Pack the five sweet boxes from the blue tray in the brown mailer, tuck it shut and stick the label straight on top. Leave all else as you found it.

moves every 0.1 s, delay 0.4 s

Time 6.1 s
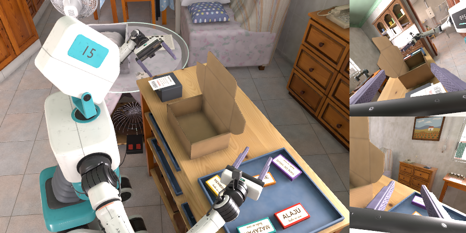C545 R579714413555512583583500445073e481725315 L487708534551507414420540456128e401747560

R530510502495515507500e522506523
R517511499494513511500e518504520
R505511496493511513500
R496511495492509515500
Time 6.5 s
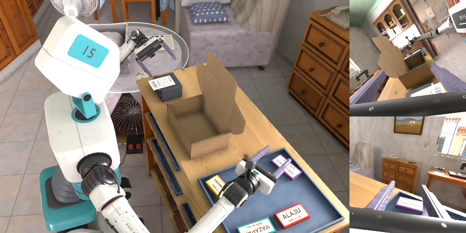C545 R598718417571515568569501428073e492727324 L487708534551507414420540456128e401746560

R490511495492507516500
R487511495492506516500
R485511495492505516500
R483511494492505516500
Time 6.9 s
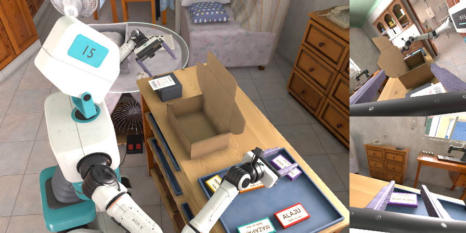C545 R604723416578534552555503416073e500728332 L487708534551507414420540456128e401746560

R481510493492505517500
R481509493492505517500
R480510493492505517500
R480510493492505517500e510485514
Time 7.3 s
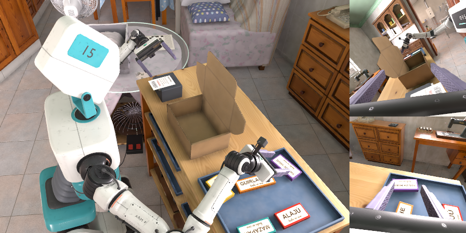C545 R598728414571558540546504411073e504724337 L487708534551507414420540456128e401746560

R480509493492504516500e509483513
R480508493492504516500e509489516
R481508493493504515500e509492517
R485507495494504513500e506492513
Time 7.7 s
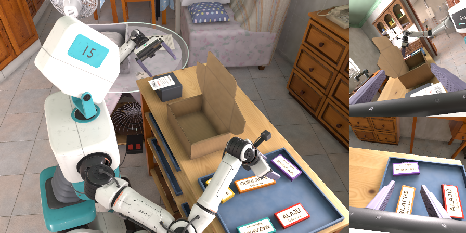C545 R589732410556578526538504407073e509719343 L487708534551507414420540456128e401746560

R490504497496503509500e505494511
R495501499498501504500
hold
hold
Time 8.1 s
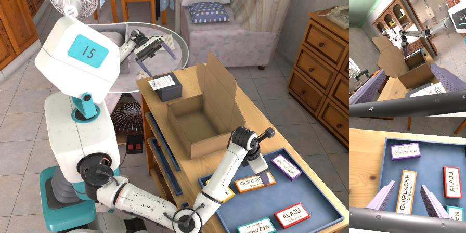C545 R581736407538592514531501405073e513714349 L487708535551507414420540456128e401747560

hold
R500507499
R500515499
R500521499
R499523499
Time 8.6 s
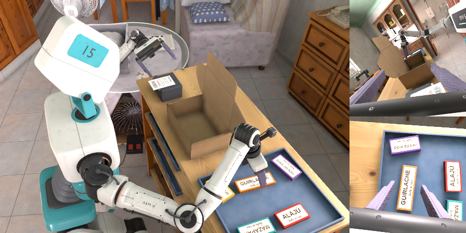C545 R579736407533594510530500405073e514713352 L487708534551507414420540456128e401746560

R500520500
R500516499
R500509500
hold
